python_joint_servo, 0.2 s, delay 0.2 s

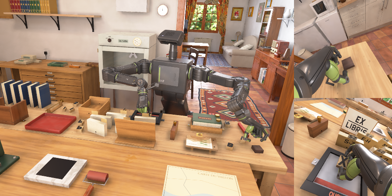R joints 84 36 -93 122 46 -64 89, 438 -3 33, -3 30 -95, 98 22 3, 24, tips 17 20 107, 17 73 108, 6 45 63, -10 42 56, -22 42 51. L joints 89 69 -95 76 50 -94 127, 479 624 42, 23 15 -96, 41 -91 -4, 30, tips 16 -15 107, 16 -78 108, 6 -43 74, -10 -40 66, -22 -39 60. Torso joints 379. Base. Camera 1603 494 643, -86 -38 -36, -41 91 3
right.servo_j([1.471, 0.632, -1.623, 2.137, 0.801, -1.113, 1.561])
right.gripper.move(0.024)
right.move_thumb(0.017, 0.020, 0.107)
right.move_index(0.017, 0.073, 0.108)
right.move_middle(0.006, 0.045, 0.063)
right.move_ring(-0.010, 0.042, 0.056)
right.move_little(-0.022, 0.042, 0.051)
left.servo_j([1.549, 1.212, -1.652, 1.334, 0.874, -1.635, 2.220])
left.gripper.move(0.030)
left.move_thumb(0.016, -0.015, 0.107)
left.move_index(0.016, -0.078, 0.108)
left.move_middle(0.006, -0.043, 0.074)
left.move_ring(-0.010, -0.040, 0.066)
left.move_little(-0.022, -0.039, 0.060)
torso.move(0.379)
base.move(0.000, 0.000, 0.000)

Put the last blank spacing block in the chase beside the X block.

right.servo_j([1.435, 0.629, -1.635, 2.093, 0.766, -1.075, 1.543])
right.gripper.move(0.008)
right.move_thumb(0.016, 0.025, 0.105)
right.move_index(0.018, 0.067, 0.105)
right.move_little(-0.021, 0.041, 0.051)
left.servo_j([1.479, 1.190, -1.659, 1.253, 0.863, -1.533, 2.221])
left.gripper.move(0.031)
left.move_thumb(0.015, -0.015, 0.107)
left.move_index(0.015, -0.078, 0.108)
left.move_little(-0.021, -0.039, 0.060)
